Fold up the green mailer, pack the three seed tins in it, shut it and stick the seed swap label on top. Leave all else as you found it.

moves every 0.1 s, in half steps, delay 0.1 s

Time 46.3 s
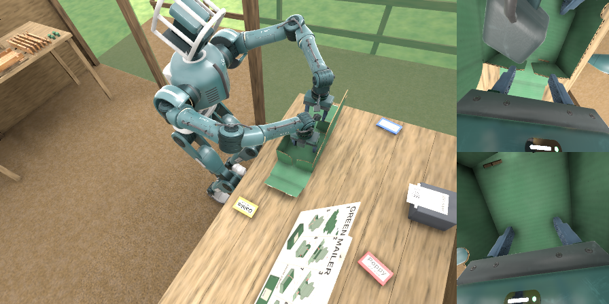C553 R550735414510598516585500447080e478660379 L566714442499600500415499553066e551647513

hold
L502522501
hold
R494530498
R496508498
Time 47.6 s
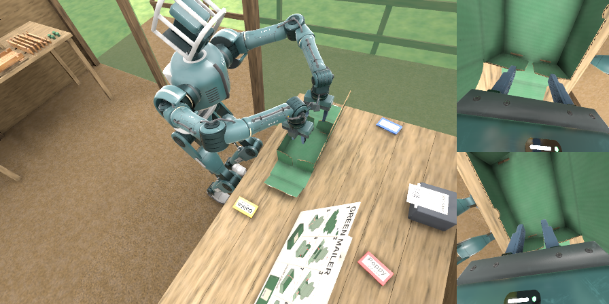C553 R540710405512599510575497434029e467645371 L566714441501600499415501552066e551647514

R439494408502560516500e439480465
R439494408502560516500e438486467
R444496408501562513500e441492470
R449506406500570511500e444496474
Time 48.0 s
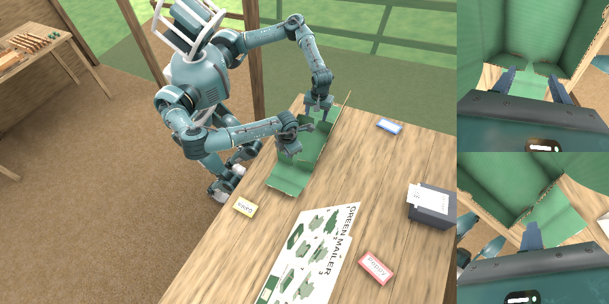C553 R526708385506600506538504408000e454641363 L566714441501600499415501552066e551647514

R457518403500580509500
R460522402499584508500
R461526405499580506500
R472546418503568503500e471518485
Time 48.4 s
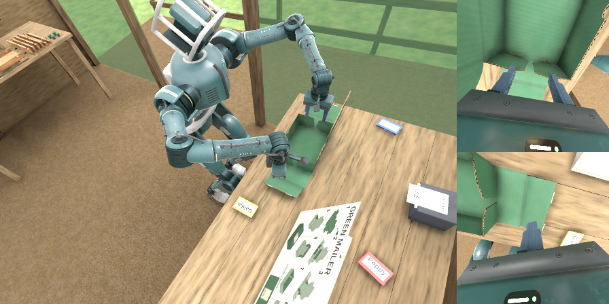C553 R516711365503600504480504402000e442642357 L566714441501600499415501552066e551647514

R486572437506554502500e490528489
R497592466506532501500e504540491
R505596489505514498500e511542494
R505564498
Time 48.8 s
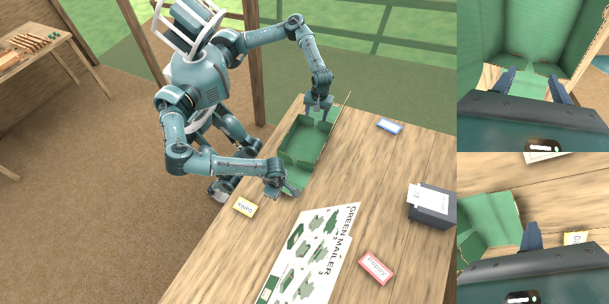C553 R512727354504600507448508415000e439648354 L566714441501600499415501552066e551647514

R504522500501500498500
hold
hold
hold
hold
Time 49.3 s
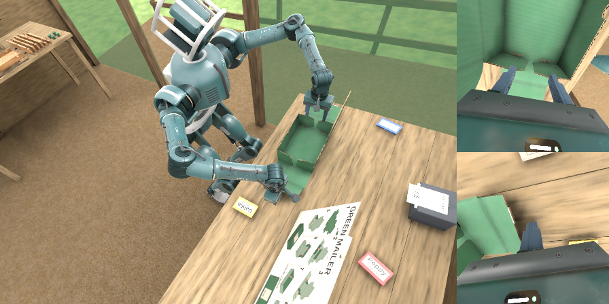C553 R513732354505600507448509415000e440652354 L566714441501600499415501552066e551647514

hold
R502502501
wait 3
R511498516511500496500
R520492530521500487500
R522480534536500478500
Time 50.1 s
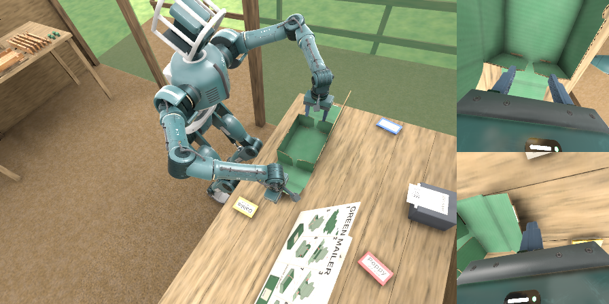C553 R514731356508599512448515416000e440652354 L566714441501600499415501552066e551647514

R522468534547500472500
R522458534541500470500
R523448532527500473516e468506493
R524440534509498480500e481482498
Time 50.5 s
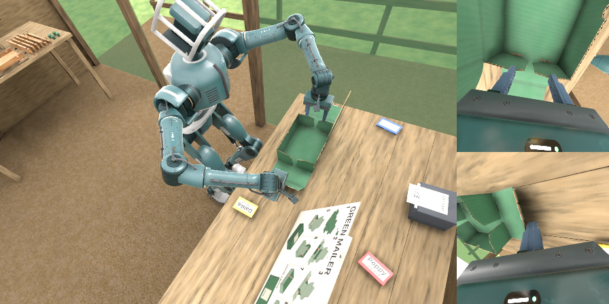C553 R519723364527588539454548425000e433658351 L566714441501600499415501552066e551647514

R526438540491500490537
R531442548474502500500
R535452554462504508540
R538462558454508511500
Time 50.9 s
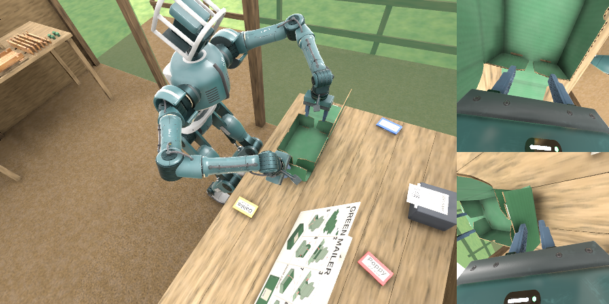C553 R525711373532590530457542420029e432651352 L566714441501600499415501552066e551646514

R539474561453510512535
R542486559455510509500e587430561
R544498558458510506518e587438570
R542516553470506500500
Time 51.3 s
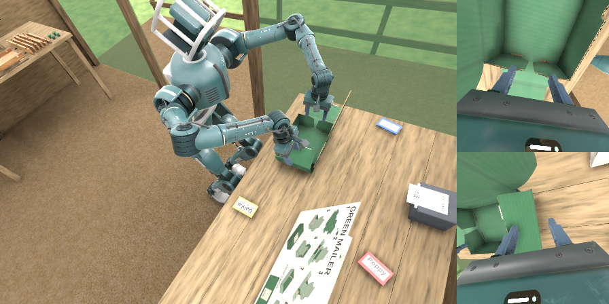C553 R533705385527596495449509414065e448636362 L566714441501600499415502553066e551647514

R540538543481502494500
R529558528489502491500
R521568516493500491500 L501522503503500503497
R517572507493500491500
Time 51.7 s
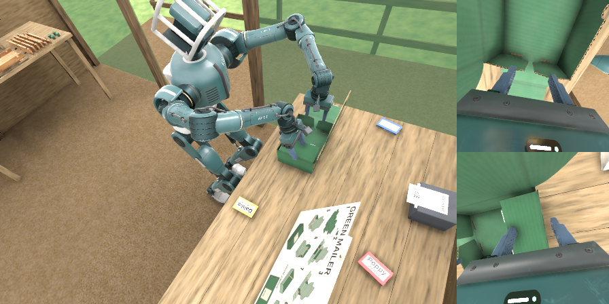C553 R540713394531593480447500415069e462632372 L566714441501600499415501553066e551647514

R512570503494500493488e522542499 L501520503505500504494
R503562497493500497500e516542494 L501520503504500506500
R497552488494500499472e511530496 L501518503
R493536486e502520494 L501518503503500503500
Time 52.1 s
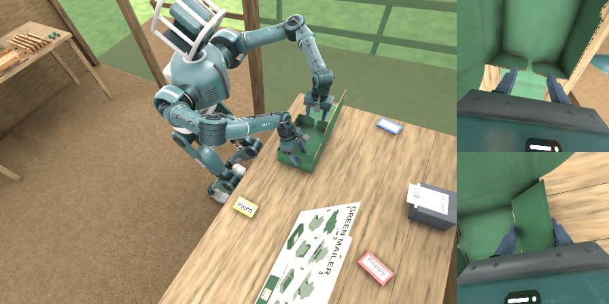C553 R542726394535590475447497415058e467640372 L566714441499600500415500553059e551647514

R495518487500500500474e492516488
R494508489e490512487
R496506489497500501490
R494506489497500503490
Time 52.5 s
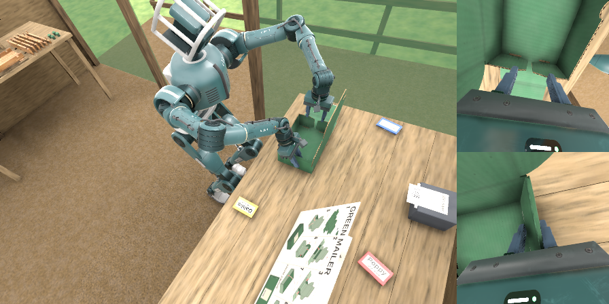C553 R540729391536590475447498415028e465643370 L566714441499600500415499553059e551647514

R493506486497500503490
R496506489497500503490
R497504492497502503490
R500502496497502503493
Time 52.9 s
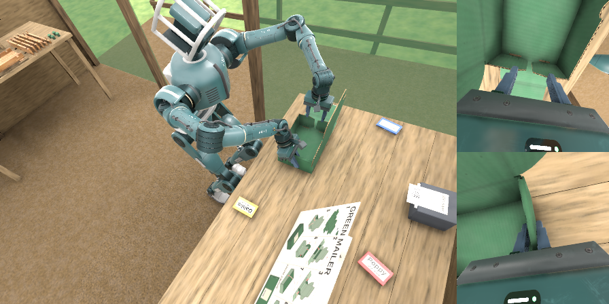C553 R539730389536590475448497415013e464644369 L566714441499600500415499553059e551647514

R499502497497500503494
R501502498497500503495
R501502498497500503495
hold
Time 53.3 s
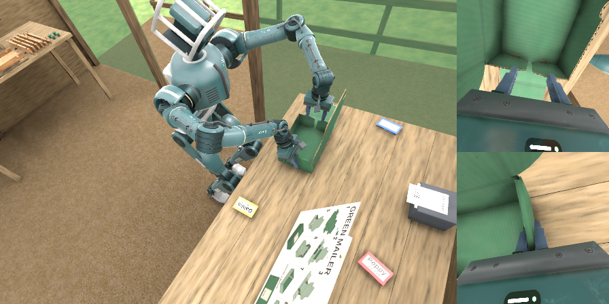C553 R539730389536590475448497415008e464644368 L566714441499600500415499553059e551647514

hold
hold
hold
R503514499497500503508
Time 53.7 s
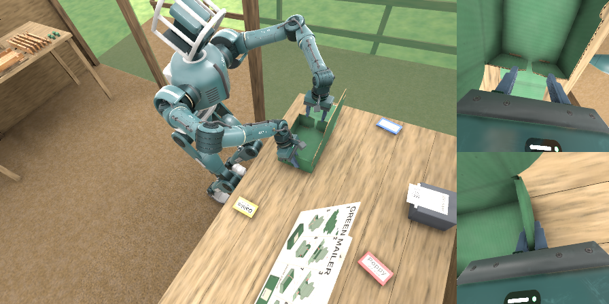C553 R539730389536590475448497415008e464644368 L566714441499600500415499553059e551647514

R503524499
R501530498497502503508
R500540500e513528501
R500544500e512536498
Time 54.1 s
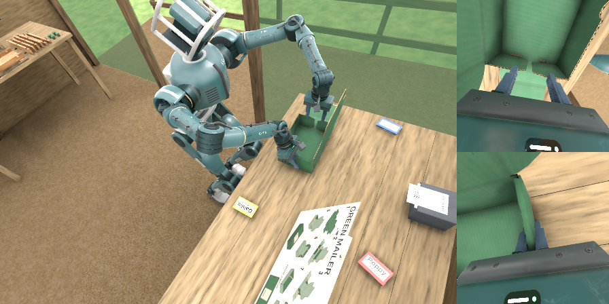C553 R539731389536590475447498415009e464645368 L566714441499600500415500553059e551647513

R500548500e514536502 L502518501
R501548498e514530504
R503544499496498500508e510524502
hold
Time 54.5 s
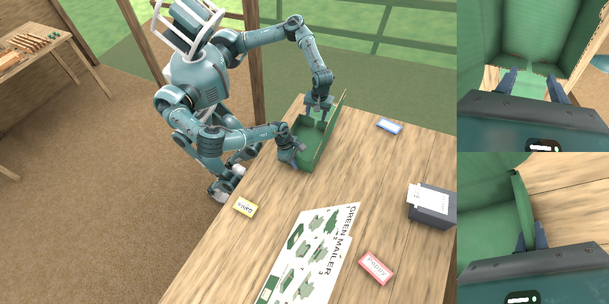C553 R538733389534591476447497415010e464648367 L566714441500600500415500553059e551647513

hold
hold
hold
hold
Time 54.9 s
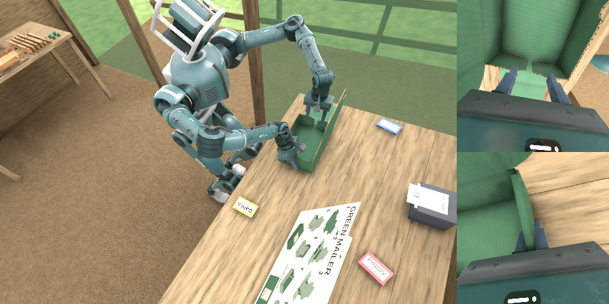C553 R538733389534591476447497415010e464649367 L566714441499600500415500553059e551647513

hold
R503526497 L498518495
R503516497 L496514489
R503512497494500498500 L496494489502500501500
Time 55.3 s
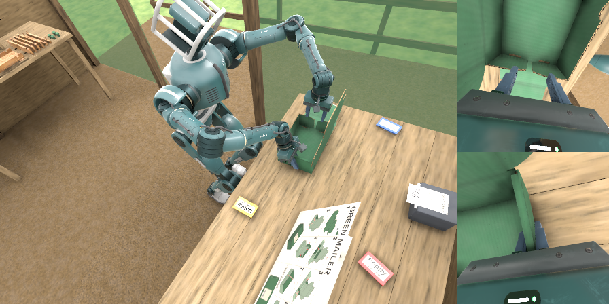C553 R538733389534591476447497415010e464649367 L565714441499600500415499553059e551647513

L501474498500496500460
L508466521497470501460e498474525
L516472544497440503460
L520480554496426505460
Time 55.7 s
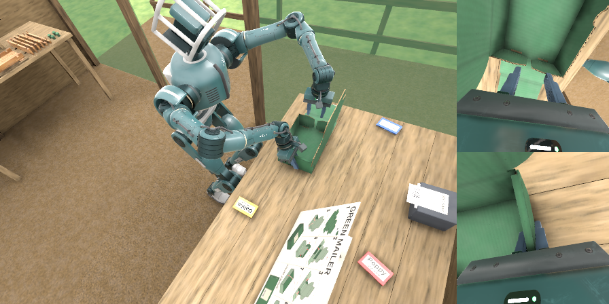C553 R538733389534591476447497415010e464649367 L566709443499600499408500539044e550644515

L521484557496424505461
L528490560498426504500e496488559
L538500562500426504500e495492552
L549510567503424503500e496500549
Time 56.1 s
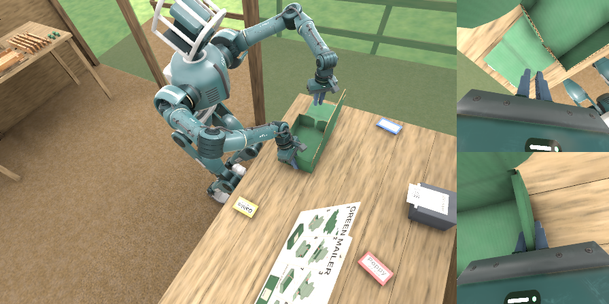C553 R538733389534591476447497415010e464649367 L571706456497600495401496483008e550642528

L558518573504424500500e496502544
L561520575506424501500
L559524569506428502500
L549548552503442503500
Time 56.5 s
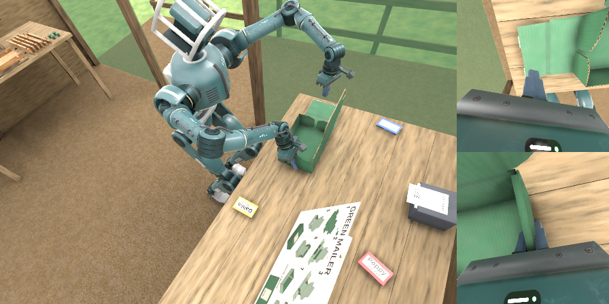C553 R538733389534591476447497415010e464649367 L584709472498600496427495432000e549642538

L537576531498460504500
L520592509496478505500e508536497
L505590498495492502500
L498556495
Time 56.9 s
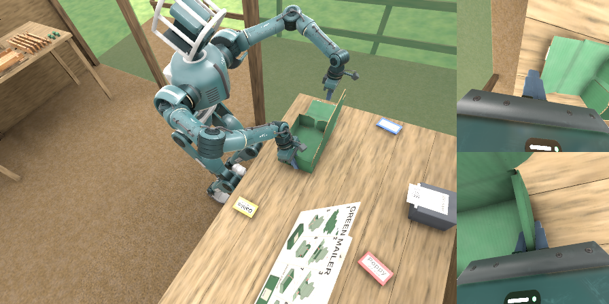C553 R539733389534591476447497415010e464649367 L590725477495600493447492415000e551649540

L499520497
L501502498500500500500
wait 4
L500500500
hold
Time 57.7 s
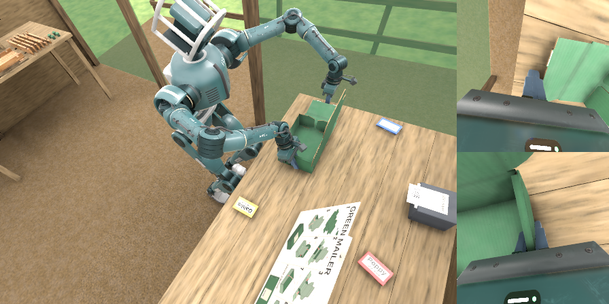C553 R539733389534591476448497415010e464649367 L590730477496600493447491415000e552652539

hold
hold
R503514499 L499496482488500508500
L493490466476500516500
L486482461464500524500
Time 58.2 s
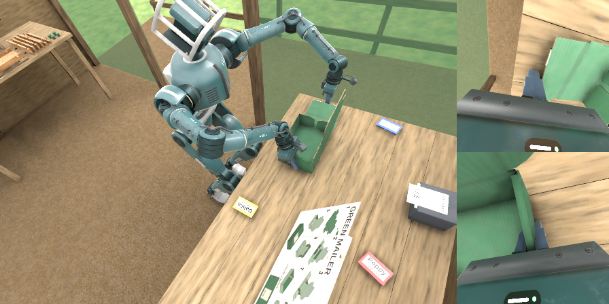C553 R539733389534591476448497415010e464649367 L590729476494599489448487416000e552653540

L479470458452500530510
L476460455455500524506
L478450460465500511515
R503514499 L478440460480500496500e491478520
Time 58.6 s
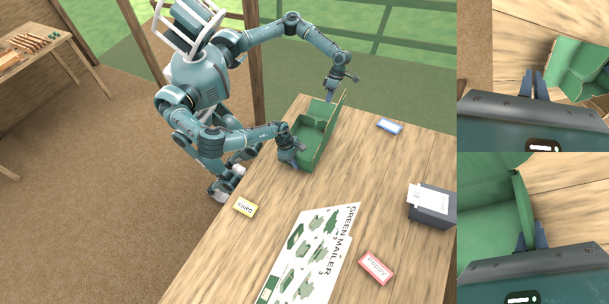C553 R539733389534591476447497415010e464649367 L586722468477589461453455424009e551658545

L477436457496500485531
L474442450511498474500
L472452444522496468531
L469464441528492464500
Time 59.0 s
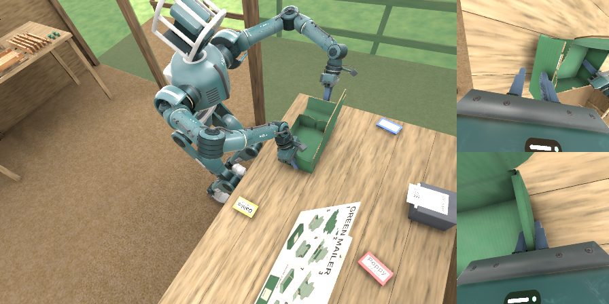C553 R539733389534591475447497415010e464649367 L581709459486589457448456427034e550651546

L470474439531490463526e494426419
L471484437529490463500e488428406
L472496438524492465509e484444401
L475518441512494472500e486470417
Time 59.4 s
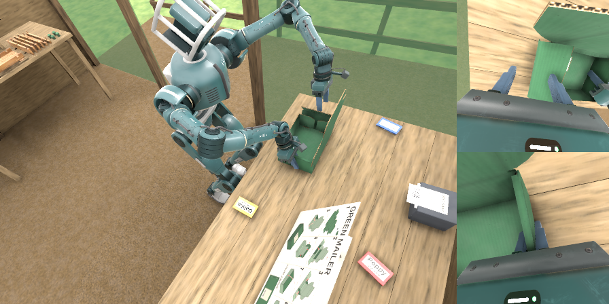C553 R539733389534591475447497415010e464649367 L573702446514596477446488417069e548636530

L481538448500498480500
L490558463496500485500
L496568474494500489500
L499570482495500491500e513538480
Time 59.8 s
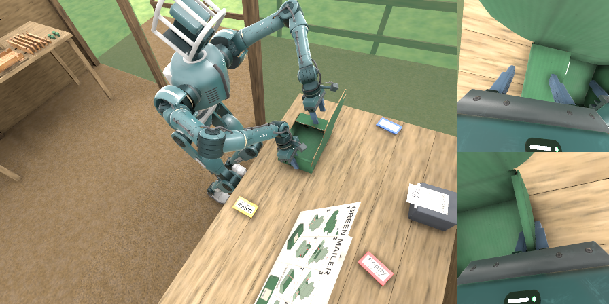C553 R539733389534591476447497415010e464649367 L569709435531593481447500415070e546633516

L500568489497500492487e515544485
L504562500499500493500
L508552508502500494473e509532495
L510532513e507522505
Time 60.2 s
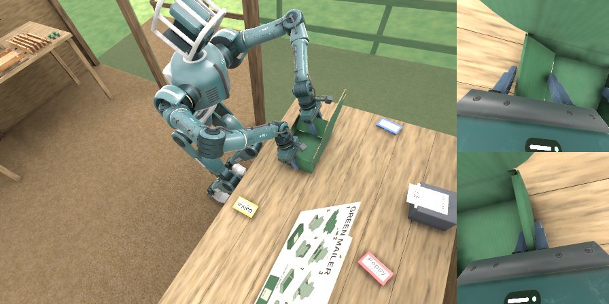C553 R539733389534591476447497415010e464648367 L568723433537591479447501415060e549641512

L511514516501500498476e504510511
L512502514501500498500
L510502513503500499490
L510502513503500499490
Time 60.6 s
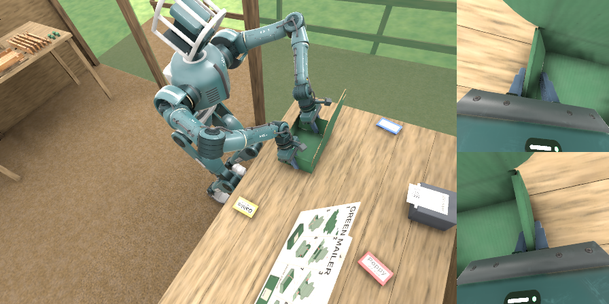C553 R539733389534591476448497415010e464649367 L570727436538590480447503415029e550644513

L512502514503500499490e505510513
L510502511503500499490
L508502508503498497491
L507502505503498497493
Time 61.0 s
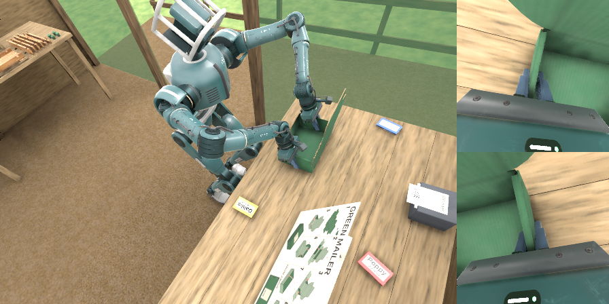C553 R539733389534591476448497415010e464649367 L571728437537590479447502415014e551645516

L506502502505500498494
L506504502506498496495
L503504503506498496500
hold
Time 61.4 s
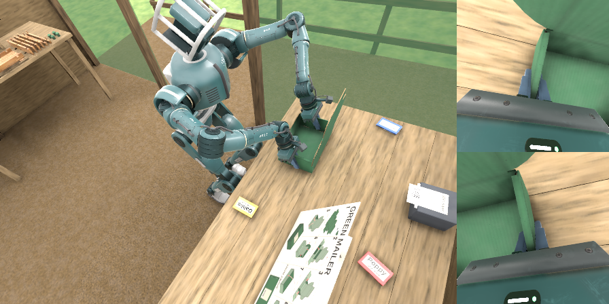C553 R539733389534591476448497415010e464649367 L572727438537590478447501415009e551646517

hold
hold
L504512502506500496508
L504522502
